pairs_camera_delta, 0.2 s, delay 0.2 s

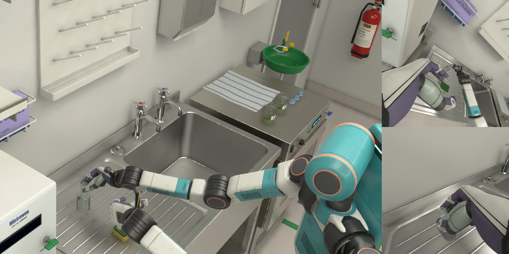R -401 223 2095, -82 55 15, -23 -56 79, 21, tips 15 27 123, 23 63 123, 6 63 123, -7 28 64, -17 30 57. L -171 223 1641, 33 -16 93, 93 -11 -35, 52, tips 15 -14 122, 24 -81 123, 6 -81 123, -8 -31 78, -18 -32 70. Camera 1511, 13 -82 -55

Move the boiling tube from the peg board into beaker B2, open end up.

R: position x=-2 y=+11 z=+5 rotation rx=-0.1 ry=+0.1 rz=+0.0 grip=-15 thumb thumb_x=+1 thumb_y=+17 thumb_z=-5 index index_x=-1 index_y=-6 index_z=-1 middle middle_x=+0 middle_y=-11 middle_z=-5 ring ring_x=+0 ring_y=+0 ring_z=-2 little little_x=+1 little_y=+0 little_z=+1 | L: position x=+0 y=+0 z=-1 grip=+1 thumb thumb_x=+0 thumb_y=+0 thumb_z=+0 index index_x=+0 index_y=+0 index_z=+0 ring ring_x=+0 ring_y=+0 ring_z=+0 little little_x=+0 little_y=+0 little_z=+0
